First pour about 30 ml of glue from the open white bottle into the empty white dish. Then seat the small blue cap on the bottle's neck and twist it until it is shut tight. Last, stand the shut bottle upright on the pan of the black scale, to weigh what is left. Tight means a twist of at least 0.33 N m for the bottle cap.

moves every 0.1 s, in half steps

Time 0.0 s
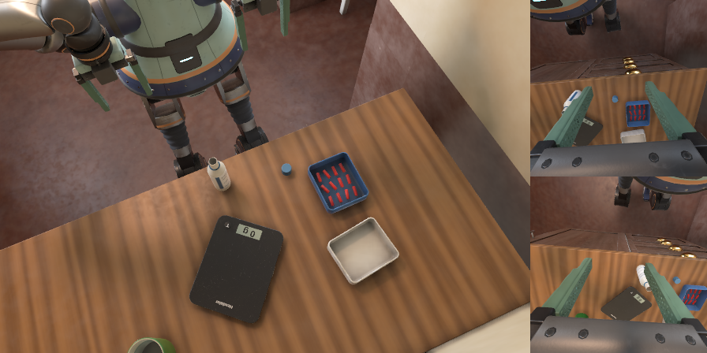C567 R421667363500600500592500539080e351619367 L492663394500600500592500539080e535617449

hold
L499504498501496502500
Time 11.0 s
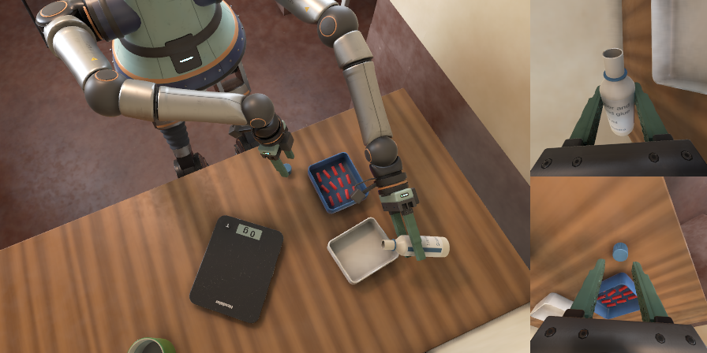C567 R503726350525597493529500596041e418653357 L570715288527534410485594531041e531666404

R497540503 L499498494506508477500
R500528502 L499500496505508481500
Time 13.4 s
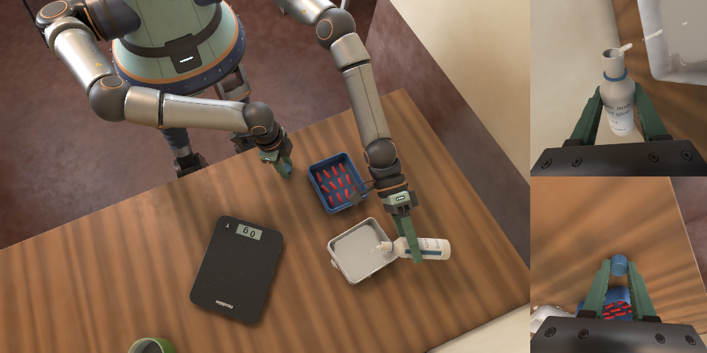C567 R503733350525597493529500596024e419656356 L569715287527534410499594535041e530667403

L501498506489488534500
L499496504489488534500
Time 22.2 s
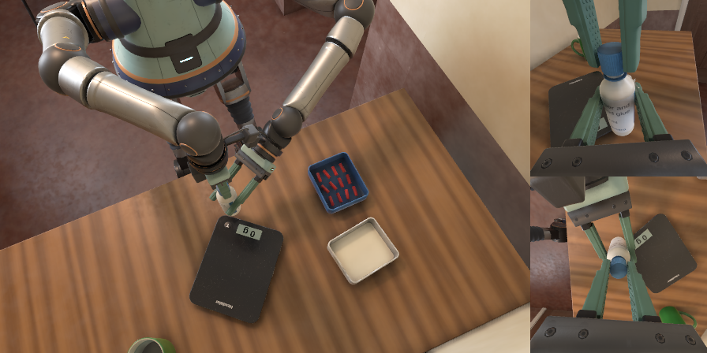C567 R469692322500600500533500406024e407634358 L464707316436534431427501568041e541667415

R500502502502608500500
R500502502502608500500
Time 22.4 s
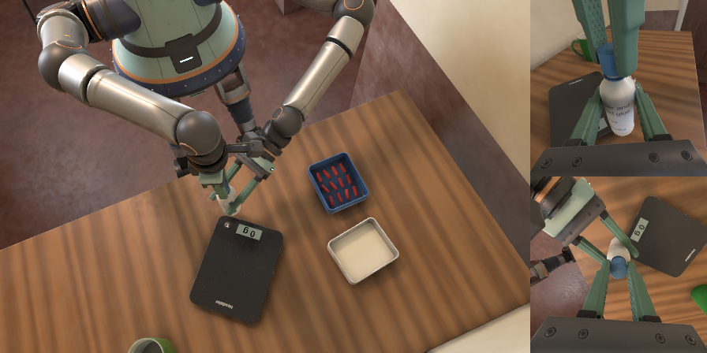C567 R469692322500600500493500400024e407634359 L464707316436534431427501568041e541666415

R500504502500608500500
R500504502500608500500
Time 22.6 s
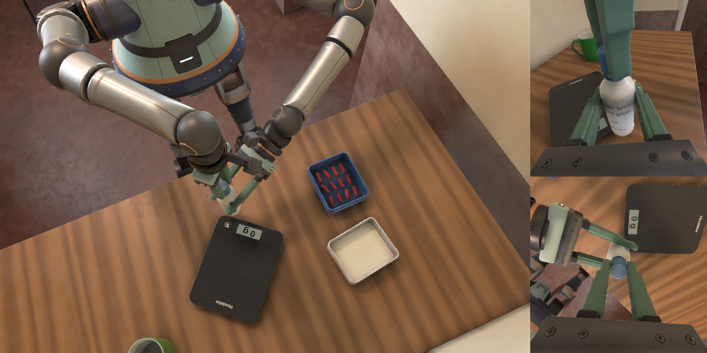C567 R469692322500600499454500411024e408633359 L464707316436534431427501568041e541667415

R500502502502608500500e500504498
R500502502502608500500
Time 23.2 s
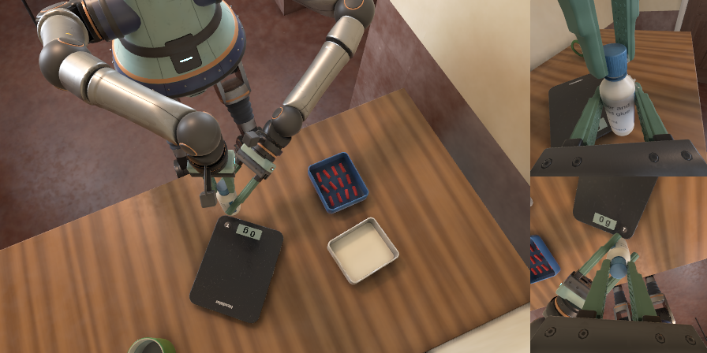C567 R469692322500600500401500514024e408633359 L465706317436534431427501568041e541667415

R501502502500606498500
R501502502500600498500e495504495 L500500498
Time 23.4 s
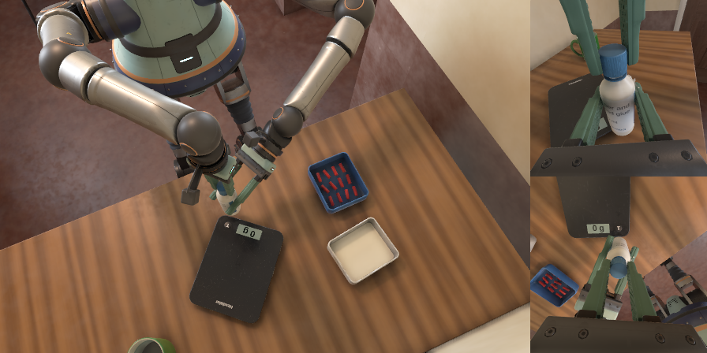C567 R469692322500600499414500550024e408632359 L465706317435534432428501569041e542667415

R501502502500566498500
R501502502502526499500
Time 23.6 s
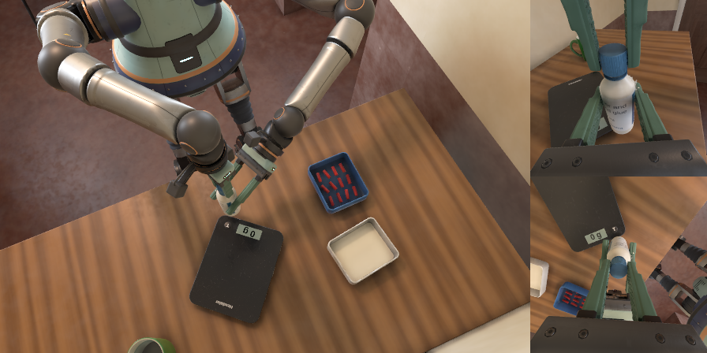C567 R469692322500600499429500571024e407633359 L465706317435534432428500570041e542668415

hold
hold
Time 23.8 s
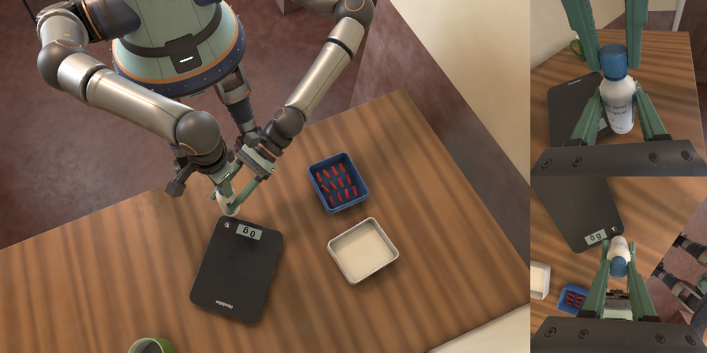C567 R469692322500600499431500572024e407633358 L465706317435534433428500570041e542668415

R501502502502502500517
hold
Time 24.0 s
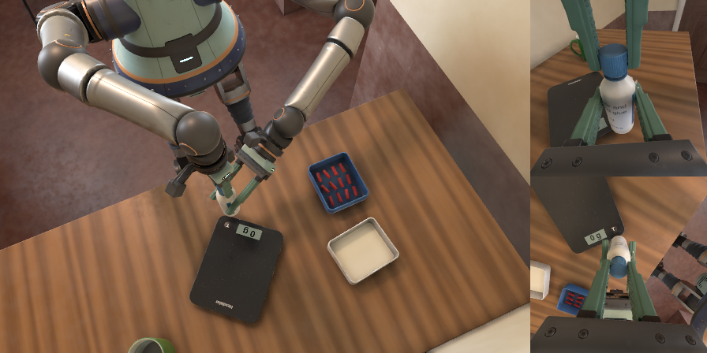C567 R469692322500600500431500572024e407633359 L465706317435534432428500570041e542668415

R502502500
hold
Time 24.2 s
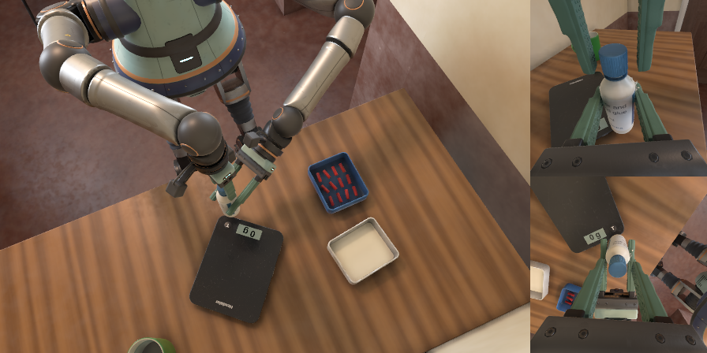C567 R469692322500600500431500573041e408634359 L465706316436534431427500568041e541666415

R498494500
R495466505
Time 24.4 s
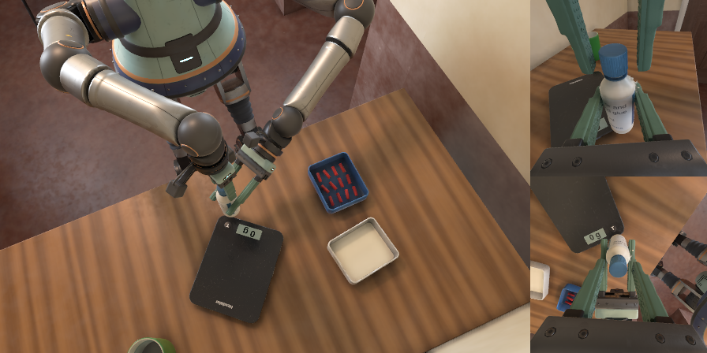C567 R469692322500600500431499573041e408634359 L465706316436534431427500568041e541666415

R486438513499500498515 L500500498
R475436527 L501500480500496500500
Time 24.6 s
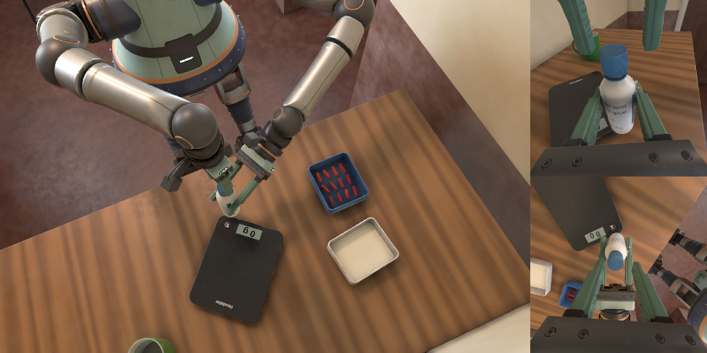C567 R468687323500600500431500573041e406630360 L465706316436534431427500568041e541667415

R461448540500500500528 L503500455500490500500
R451460550 L506500425500484500500
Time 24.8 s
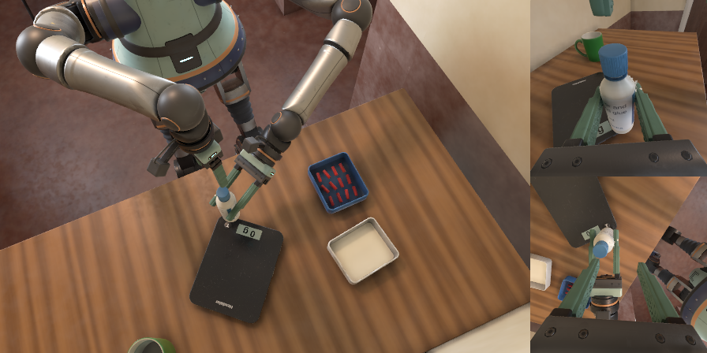C567 R464679328501600499431501573062e400625361 L465707311438534429425500566041e539666412

R446468553502500500518 L508500407500480500500
R453474548 L510502400500478500500
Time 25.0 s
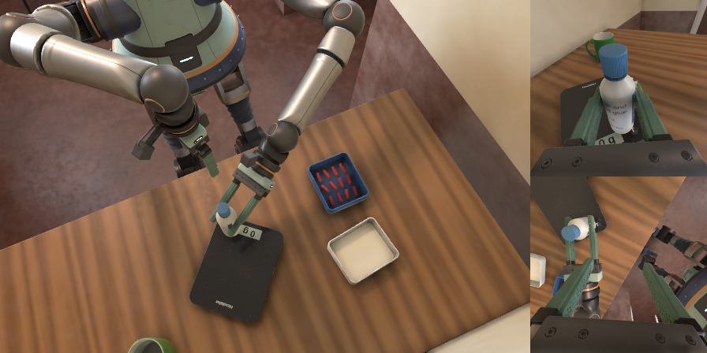C567 R460676332500600500431501573075e392620362 L466707304442534426422500562041e533666406

R467484535 L512504400500480500500
R484492517 L512514410500482500500
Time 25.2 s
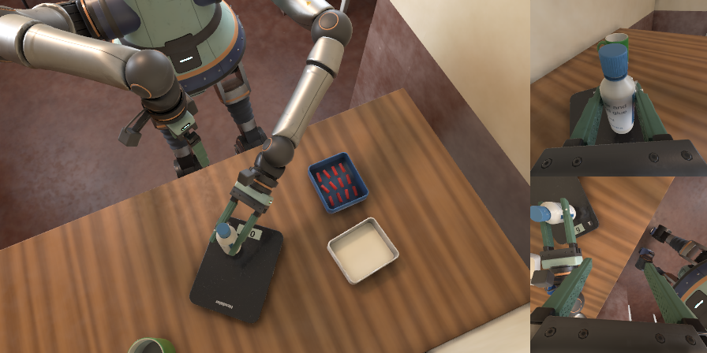C567 R454674338501600500431501573080e387617363 L467707291449535421416500555041e526667400

L509522422500484500500
L504526441498490500500
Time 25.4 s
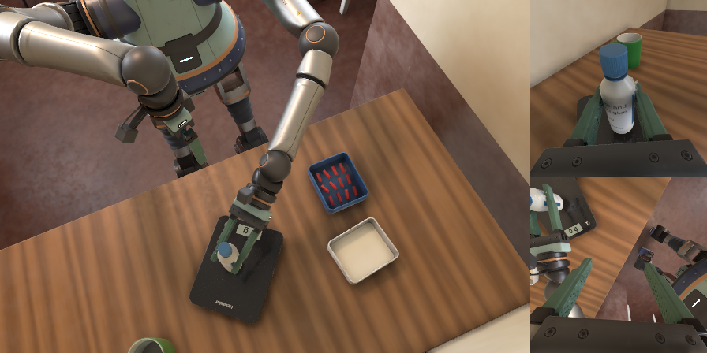C567 R453673338500600500431500573080e386617364 L468709284452535419414500551041e519671396

L503530464498494500500
L504524484
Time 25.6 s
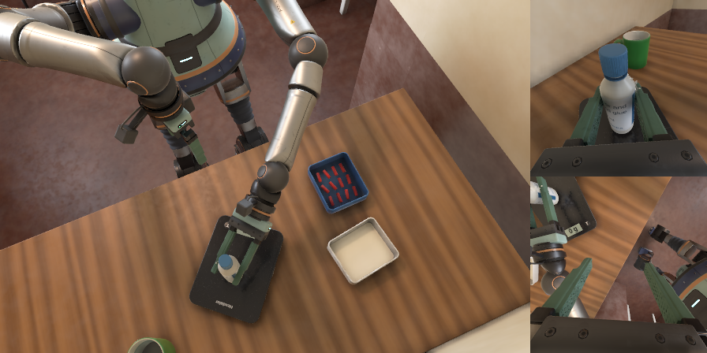C567 R453673338500600500431500573080e386617364 L468713278455534417412500548041e515676394

L503514497
hold
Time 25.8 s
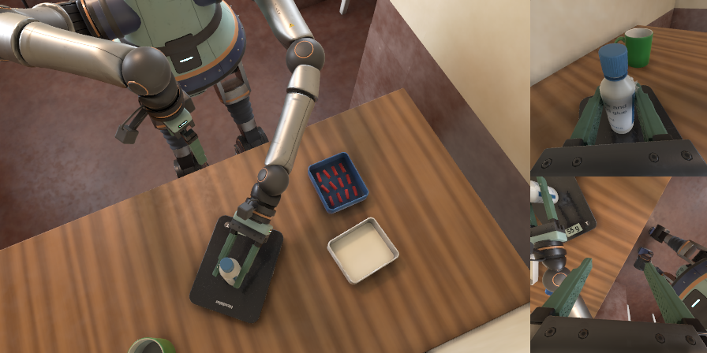C567 R453673338500600500431500573080e386617364 L468714277456534417412500547041e514678394

hold
L500504500502500500500
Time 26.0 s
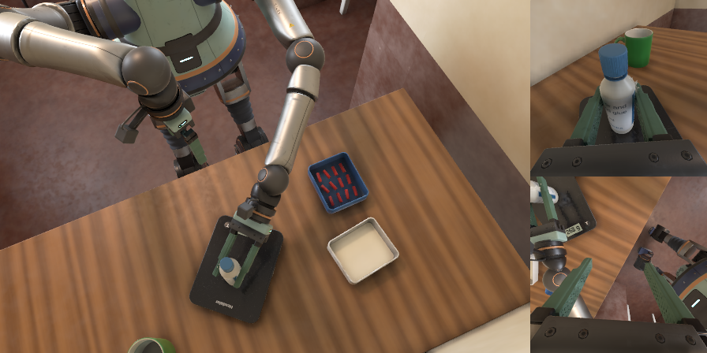C567 R453673338500600500431500573080e386617364 L468714277456534417412501547041e514678394

hold
hold
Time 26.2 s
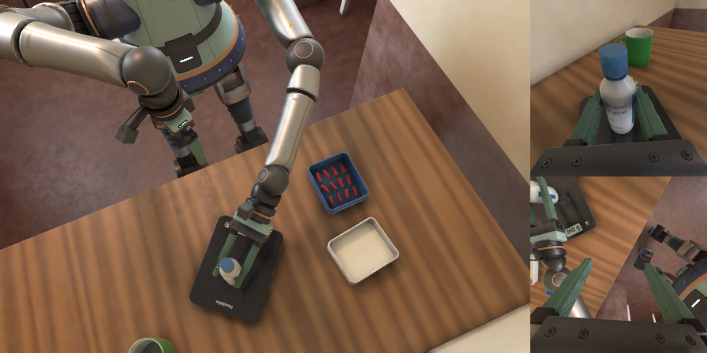C567 R453673338500600500431500573080e386617364 L468714277456534417412500547041e514678394

L500504500500500500525
hold
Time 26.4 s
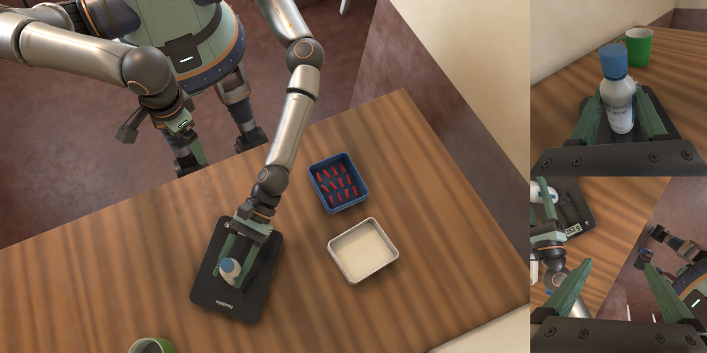C567 R453673338500600500431500573080e386617364 L468714277456534417412500547045e514678394

hold
hold
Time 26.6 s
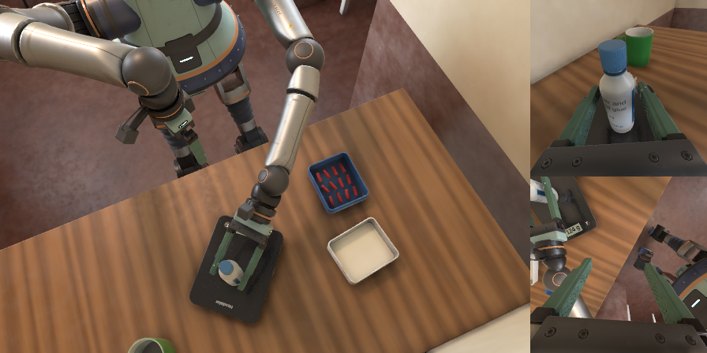C567 R453673338500600500431500573080e386617364 L468715277456534417412500547063e514678394

hold
hold
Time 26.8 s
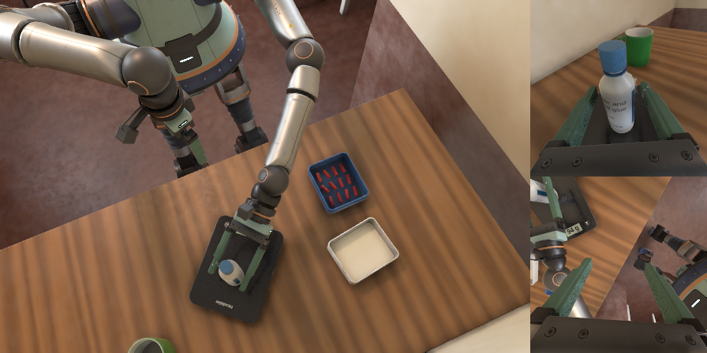C567 R453673338500600500431500573080e386617364 L468715277456534417412500547066e514678394

L501498504500500500504
L508488518
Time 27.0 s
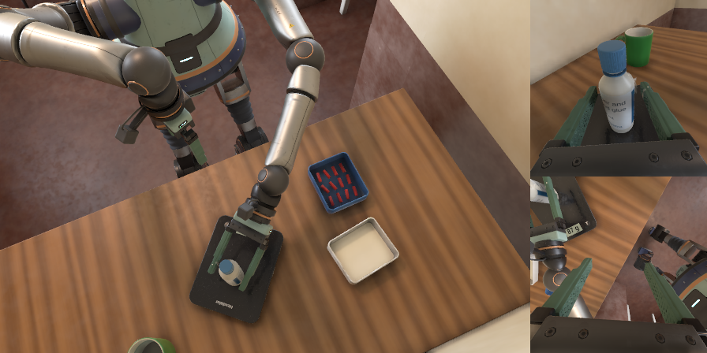C567 R453673338500600500431500573080e386617364 L468714277456534417412500547068e514678394

L520478536500500500508
L533466560
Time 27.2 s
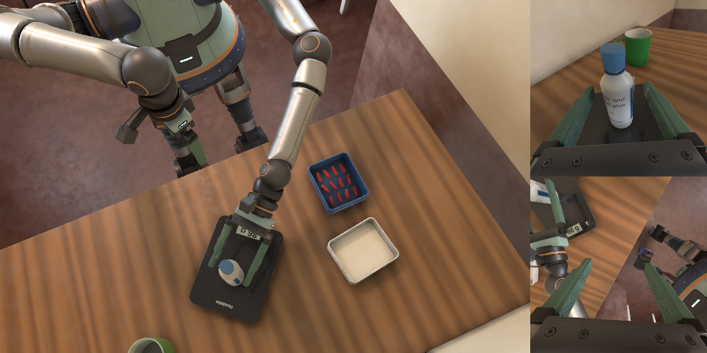C567 R453673338500600500431500573080e386617364 L470712281456534417412500547076e519673396

L541458576500500500504
L537464569
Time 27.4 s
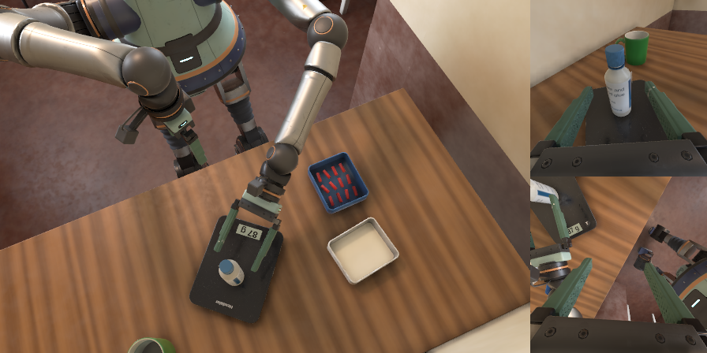C567 R453673338500600500431500573080e386617364 L475707289456534417412500547080e528665402

L525474549
L510486525
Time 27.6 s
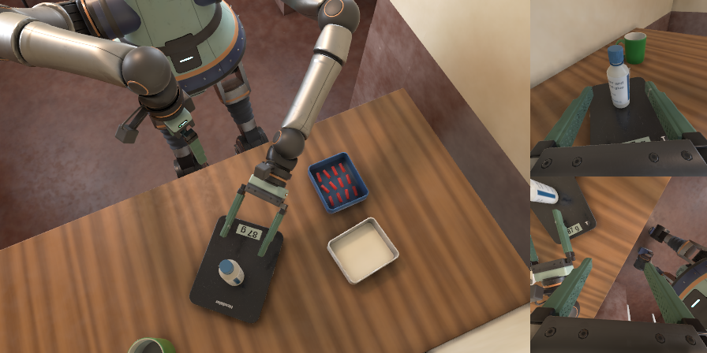C567 R453673338500600500431500573080e386617364 L478704295456534417412500547080e532659406

hold
hold
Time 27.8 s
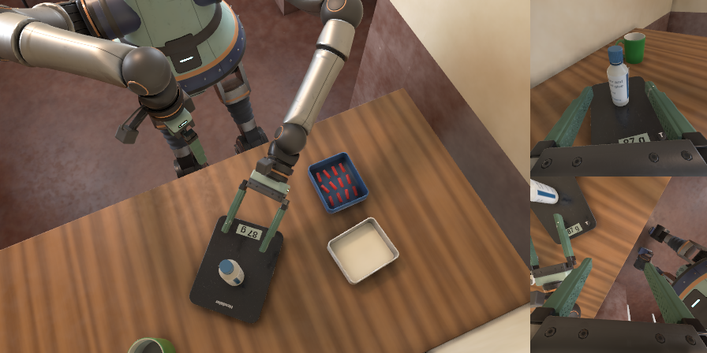C567 R453673338500600500431500573080e386617364 L478704296456534417412500547080e533658407

hold
L500500500
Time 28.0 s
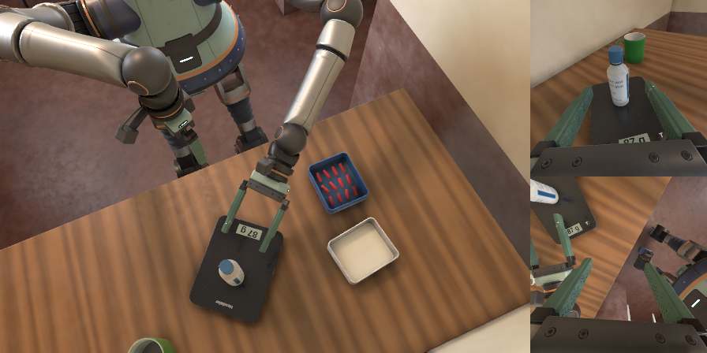C567 R453673338500600500431500573080e386617364 L478704296456534417412500547080e533659407

hold
hold
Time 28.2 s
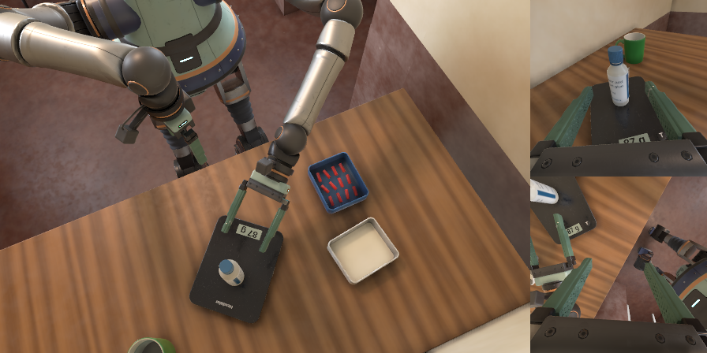C567 R453673338500600500431500573080e386617364 L478704296456534417412500547080e533659407

hold
hold
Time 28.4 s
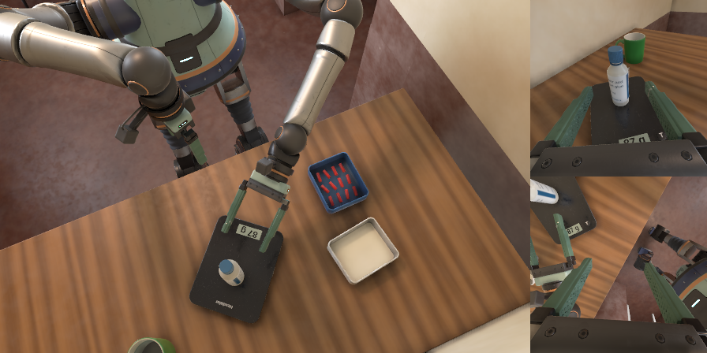C567 R453673338500600500431500573080e386617364 L478704296456534417412500547080e533659407

hold
hold
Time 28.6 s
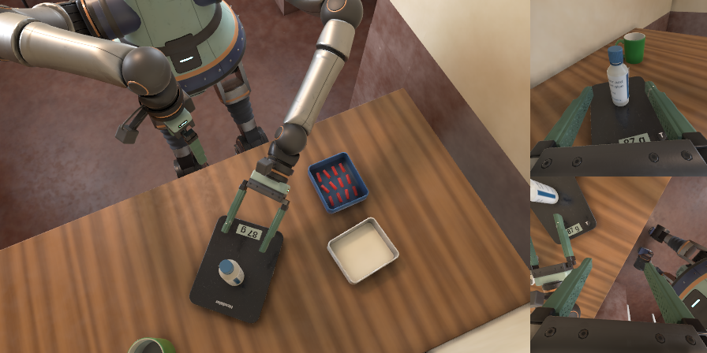C567 R453673338500600500431500573080e386617364 L478704296456534417412500547080e533659407

hold
hold
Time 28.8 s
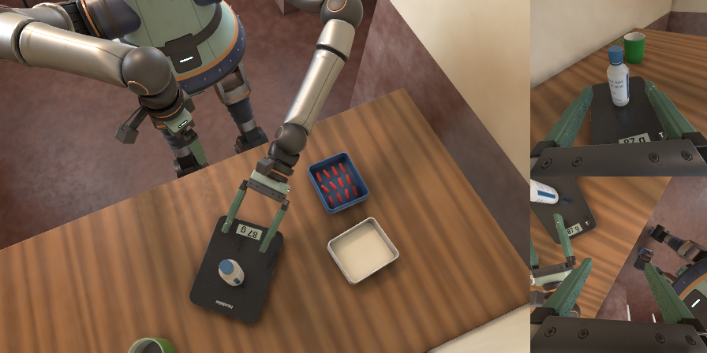C567 R453673338500600500431500573080e386617364 L478704296456534417412500547080e533659407

hold
hold
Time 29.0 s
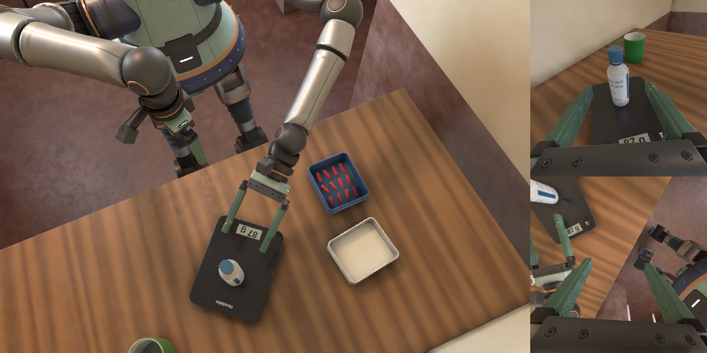C567 R453673338500600500431500573080e386617364 L478704296456534417412500547080e533659407

hold
hold
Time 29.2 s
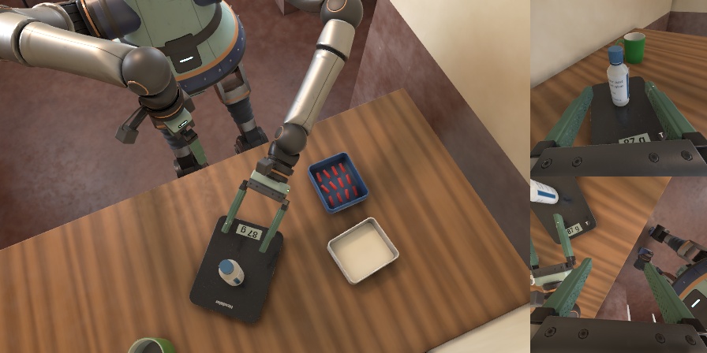C567 R453673338500600500431500573080e386617364 L478704296456534417412500547080e533659407

done
